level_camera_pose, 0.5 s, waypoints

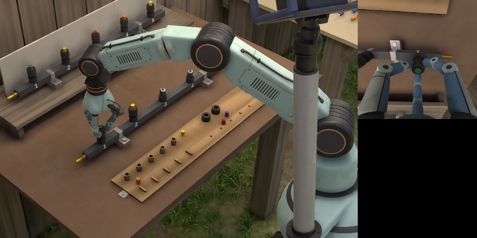R -218 1209 1354, 0 100 0, -93 0 -36, 23, tips 0 -18 145, 18 10 145, -16 10 146. Base. Camera 2109, 1 65 76, 100 -2 0
R445802589500600500407500464023t500500500i500500500m500500500 B500500500

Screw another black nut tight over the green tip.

R446803588500600500420500560008t500519490i475486485m524485484 B499500500
